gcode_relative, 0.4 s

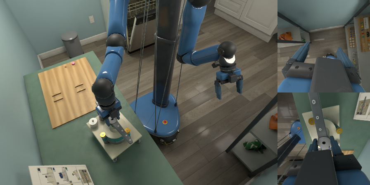R 649 67 227, 0 0 -100, 94 -35 0, 43. L 255 497 237, 24 40 -88, 66 -73 -15, 94. Base. Camera 936 401 930, -53 -34 -78, -50 87 -4

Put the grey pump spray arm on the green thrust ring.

T1 G91 G1 X0.4 Y0.0 Z-8.8 A0.0 B0.0 C0.0 S32.3
